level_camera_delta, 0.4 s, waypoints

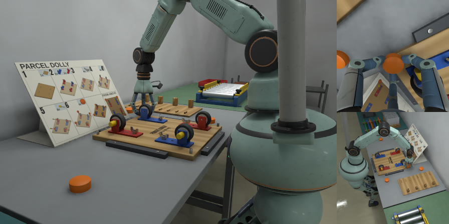R -110 279 1124, -1 100 -1, 9 -1 -100, 40, tips 0 -27 145, 24 15 145, -24 14 146. Base. Camera 1114, 1 24 97, 100 -2 0

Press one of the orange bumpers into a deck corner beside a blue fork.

R500512500500500500485t500536479i458474466m544474462 B500500500
